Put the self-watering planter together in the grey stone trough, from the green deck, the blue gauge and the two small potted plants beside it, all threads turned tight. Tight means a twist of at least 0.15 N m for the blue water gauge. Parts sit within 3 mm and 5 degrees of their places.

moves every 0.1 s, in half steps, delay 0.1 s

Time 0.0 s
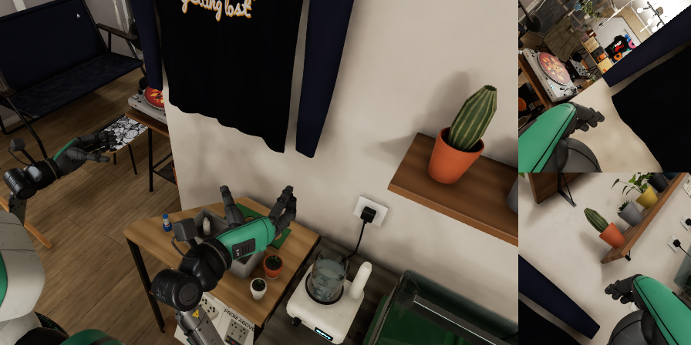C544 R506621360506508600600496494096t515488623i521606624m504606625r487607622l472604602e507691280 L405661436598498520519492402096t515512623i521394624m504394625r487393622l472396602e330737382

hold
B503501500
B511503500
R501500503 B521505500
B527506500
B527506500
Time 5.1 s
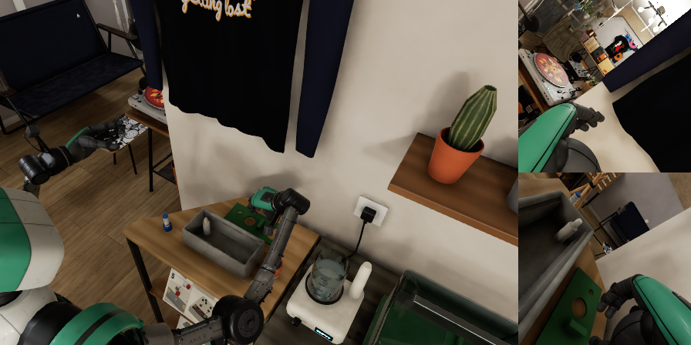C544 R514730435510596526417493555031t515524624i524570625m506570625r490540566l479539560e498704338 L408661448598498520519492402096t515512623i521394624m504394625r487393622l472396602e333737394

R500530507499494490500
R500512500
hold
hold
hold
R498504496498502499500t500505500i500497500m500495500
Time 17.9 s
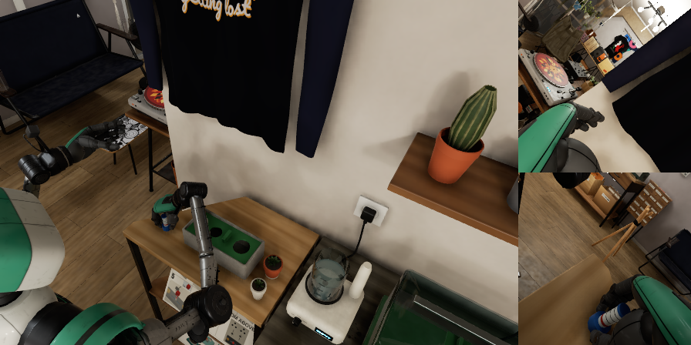C544 R436743432500600500405500532020t517531624i523567625m505566624r491541559l479540553e479717350 L408661448598498520519492402096t515512623i521394624m504394625r487393622l472396602e333737395

R511434497500492500500t501530487i498482494m500485493r499501499l500501499
R529416494501482498500t501528488i497483495m500485494r499501499l500501499
R555412491501470498500t501527489i497484495m500486494
R580426487500458500500t500526489r500501499
R600450485500446500500t500526490i498484495m500487495e521428520
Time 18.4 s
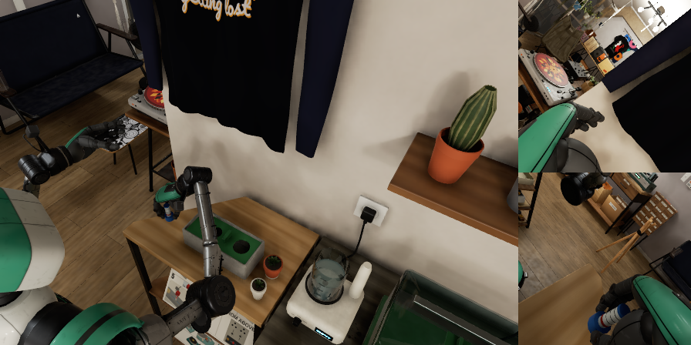C544 R442726431500600500402500520021t516531624i524567625m505566625r490542556l478542551e481709354 L408661448598498520519492402096t515512623i521394624m504394625r487393622l472396602e333737395

R604474483498440499500e524420514
R600488485498444499500t501528489m500486494e520422514
R580498487498456499500e509440512
R555500491500470500500e504460509
R529498494500484500500
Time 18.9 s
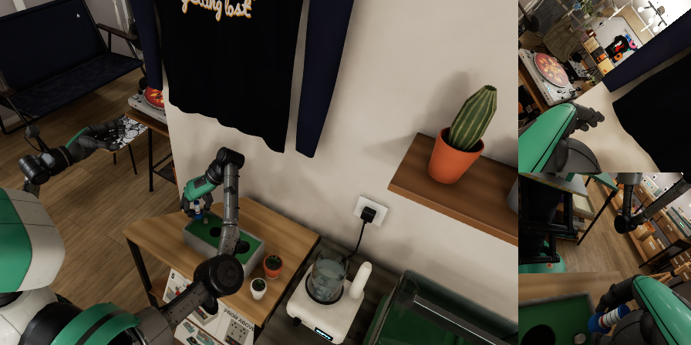C544 R466719427500600500403500475021t514530624i524566625m505566625r490543556l478542551e486692358 L408661448598499520519492402096t515512623i521394624m504394625r487393622l472396602e333737395

R511500497
hold
hold
hold
hold
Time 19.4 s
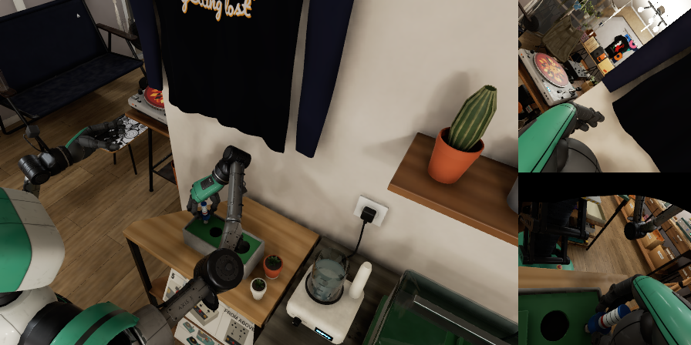C544 R470719427500600500405500468021t514530624i524566625m505566625r490543556l478542551e486689359 L408661448598498519519492402096t515512623i521394624m504394625r487393622l472396602e333737394

hold
R501500498499500502500
R504500498499500506500e503494499
R504500498498500511500e503492499
R505502499498500511500
R503504499
R500508500t503529489e507494497
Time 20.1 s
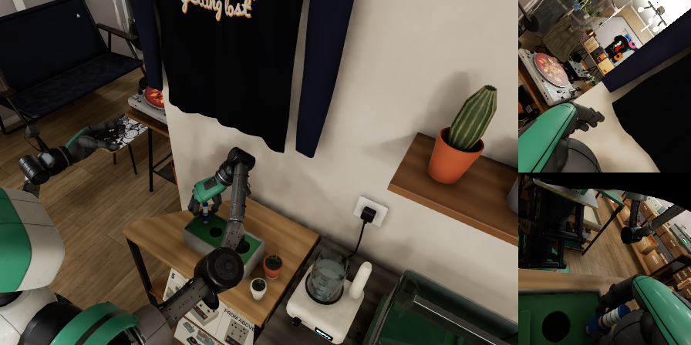C544 R470720426493600498406493468021t514530624i524566625m505566625r490543556l478542551e486688359 L408661448598498520519492402096t515512623i521394624m504394625r487393622l472396602e333737394

R498508499e508492495
R501510498e505496496
R500510500e501500498
R500512500
R500510500t503528489
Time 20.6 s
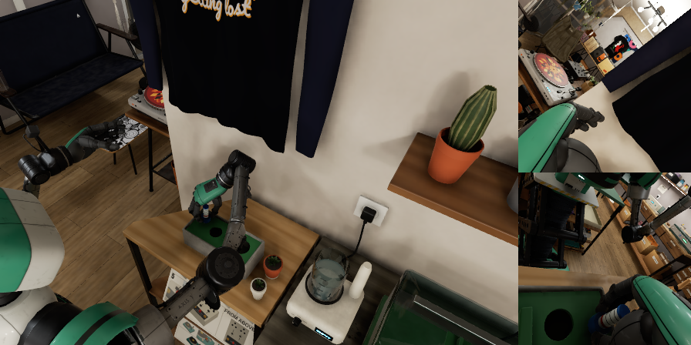C544 R470723426494600498406493468021t515530624i524566625m505566625r490543556l478542551e487687358 L408661448598498520519492402096t515512623i521394624m504394625r487393622l472396602e333737394

R500508500
hold
hold
R501500498
hold
R501500498500502500500t503525490m500486494
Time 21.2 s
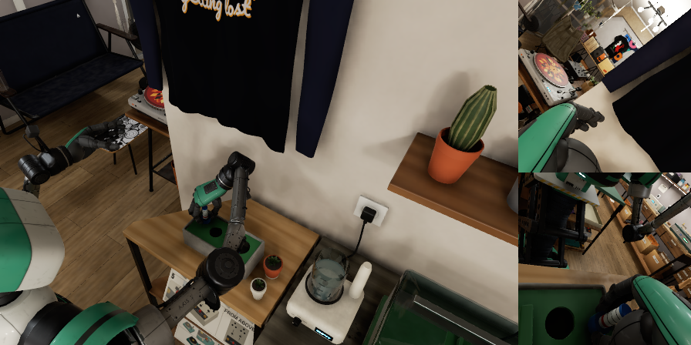C544 R470724426494600499406494468021t515530624i524566625m505566625r490543556l478542551e487688358 L408661448598498520519492402096t515512623i521394624m504394625r487393622l472396602e333737395

R499498495499518502500t503522492i498487496m500488495
R498500492499542502500t502520493i498488496m501489495
R499500490502572501500t503520494m501490496
R500500493500596500500t504519494i498490497
R500500493499610502500e566526390
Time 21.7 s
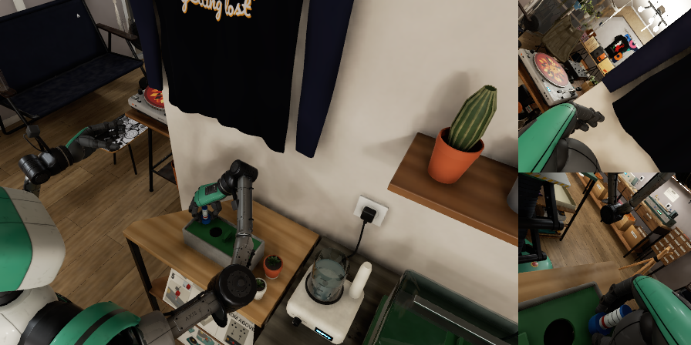C544 R470724426495600501400494504022t512529624i524565625m507566625r490543556l478542551e494692350 L408661449598498519519492402096t515512623i521394624m504394625r487393622l472396602e333737395

R500500493501612503500
R500500493501612503500t505521493i498488496m499489495
R498500492501612503500t506523492i498487496m499487495
R497500493501610503500t506524491i498485495m499486494
R497500493502608501500t505525490i498483494m500484493e508504472
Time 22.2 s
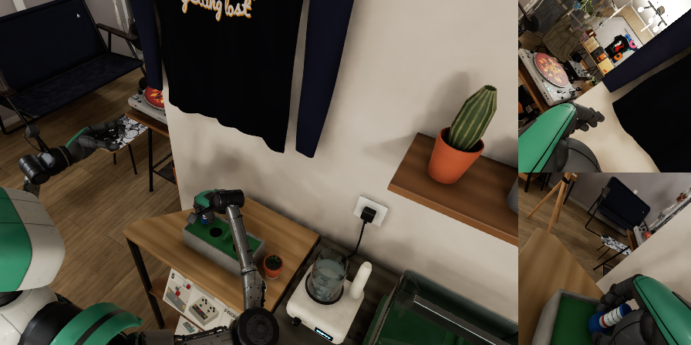C544 R470724426498600506448494585021t514531623i523567625m506567625r490543556l478542551e506695326 L408661449598498519519492402096t515512623i521394624m504394625r487393622l472396602e333737395

R496500495500608500500
R495500497500610500500t504524491
R497500498500612500500i497482494
R497502498500614500500e465508577
R497502498498614499500t502523491m499486494
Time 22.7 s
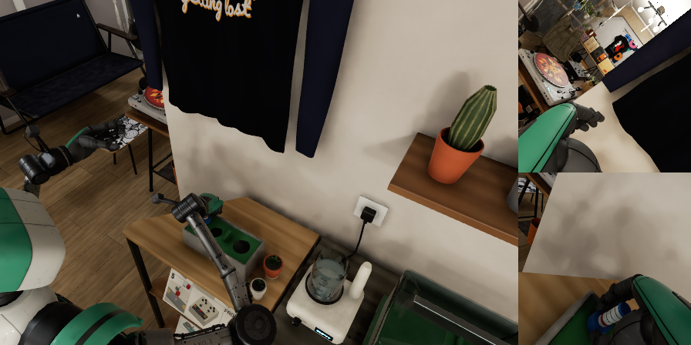C544 R470724426503600506541494591021t517531623i524568625m507566625r490543556l478542551e505697328 L408661448598498520519492402096t515512623i521394624m504394625r487393622l472396602e333737395

R498500499498610499500t501523492i497483495e444502597
R498502499497598498500e448484586
R498502499497584498500t499522492i498484495m500488495e467428571
R498502499497576498500e476380560
R499504497497584498500e459362560
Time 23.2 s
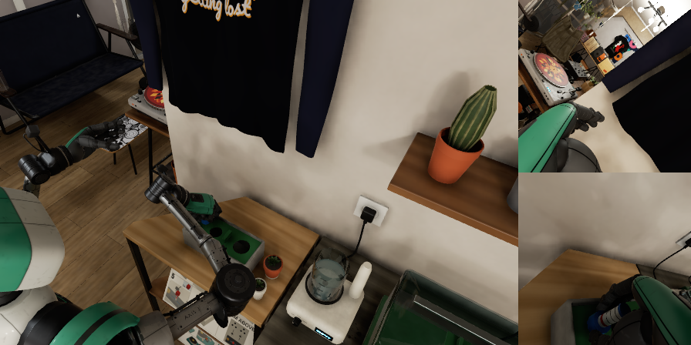C544 R469724426506600502596494529021t518530624i524567625m506565624r490543556l478542551e494692349 L408661448598498520519492402096t515512623i521394624m504394625r487393622l472396602e333737395

R502502497497598498500t498522492m500489496e439380559
R504500498498576499500e447424541
Rt498523492
hold
R501502494500500500500
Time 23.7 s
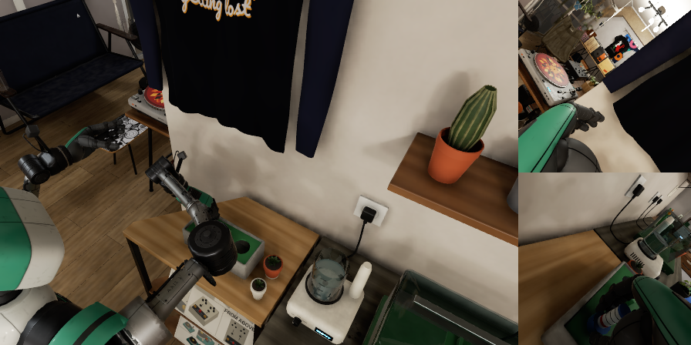C544 R469724426506600498596494474021t517529624i524566625m507565624r490543556l478542551e484668361 L408661449598498520519491402096t515512623i521394624m504394625r487393622l472396602e333737395

R501502494498500499500i497487496m499491496
hold
Rt499520494i498490497m499493497
R500502500t499509498i500495499m500497499e497496501
R499502506500496500500t500499500i501500500m501500500e490486505
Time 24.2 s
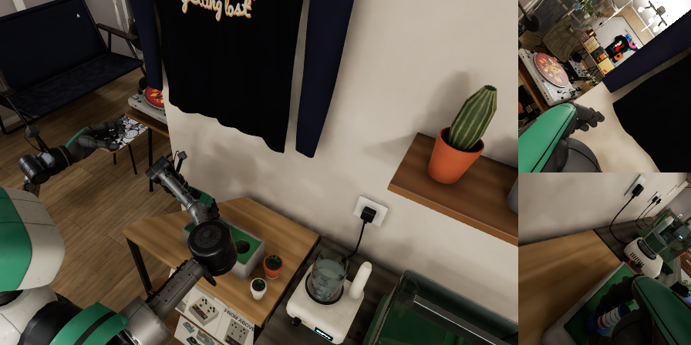C544 R469724426506600498596493474022t517528624i523566625m506564624r490543556l478542551e484668361 L408661449598498520519492402096t515512623i521394624m504394625r487393622l472396602e333737395

R499502506500490500500t500499500i500501500m501501500e495484501
R498500503500484500500t500498500i500502500m501502500e502486497
R498502503500470500500t501498500i500502500m500502500e511474486
R499500502500452500500t500496500i500504500m500504500e521462473
R501496498499424502500t499496500i500504500m500504500r500497503l500498504
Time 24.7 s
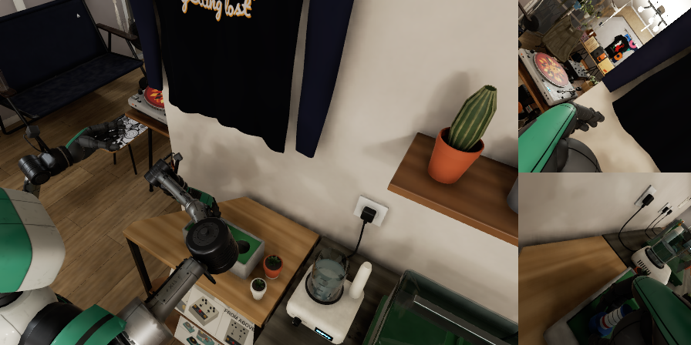C544 R469724427507600499599493489028t517525624i524569625m507568625r490543556l478542551e484664360 L408661448598498519519492402096t515512623i521394624m504394625r487393622l472396602e333737395

R500496496499400502500i500502500m500504500r500498506l500499503e563476430
R501498494500386500500i500501500m500502500r500499505l501498506
R501496494502382501500r500500503l501499504
R500496496502382501500r500500502l501499504
R500494496502382501500r500500502l500500502e559522398
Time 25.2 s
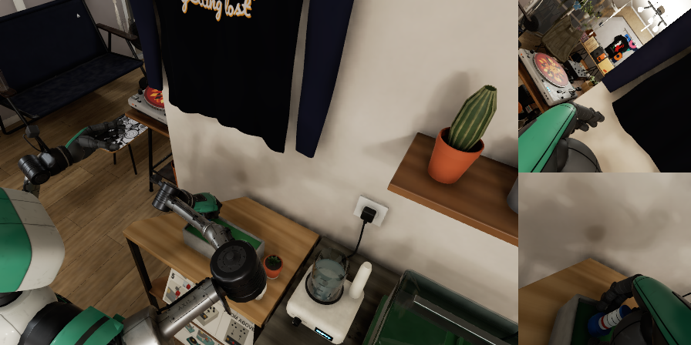C544 R469724426505600504569494572035t516522624i524572625m507572625r490540562l479539557e498659343 L408661448598498519519492402096t515512623i521394624m504394625r487393622l472396602e333737395

R500496496502390501500r500500502l500500502
R502496497501402503500r500500502e528516435
R504494500502412504500r500500502
R504496500502416504500r500500502
R504500500502420501500
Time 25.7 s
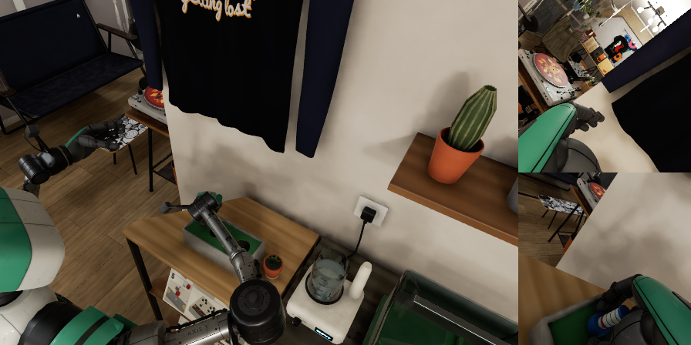C544 R469723426501600506487494599035t516522624i524572625m507572625r490540565l479539560e508663324 L408660448598498519519492402096t515512623i521394624m504394625r487393622l472396602e333736395

R503498502502420501500
R502498504501416503500e499564525
R501498503501408503500
R503500499501400503500
R502498501501390503500
